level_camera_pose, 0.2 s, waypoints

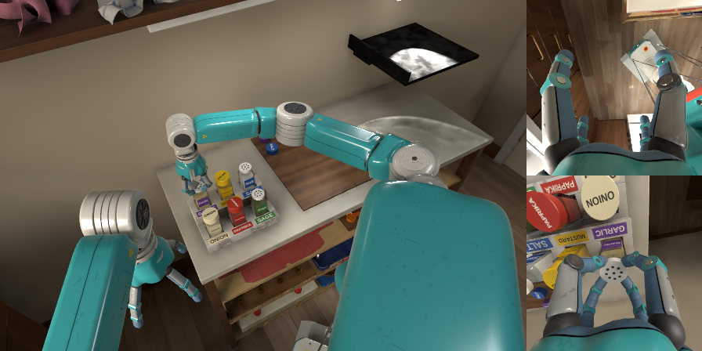R -232 746 627, -1 100 1, -88 -1 48, 31, tips 0 -22 121, 22 0 122, 0 22 121, -23 0 122. L -212 570 254, 0 100 0, 36 0 93, 126, tips 0 73 123, 73 0 123, 0 -73 123, -73 0 123. Base. Camera 1659, -4 75 66, 100 5 0
R442686407499600501412499548031t500500500i500500500m500500500r500500500 L447643313500600500536500593126t500500500i500500500m500500500r500500500 B500500500

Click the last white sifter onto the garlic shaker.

R442690407500600501412500548016t500533476i458501465m500456460r543501464 L447643314
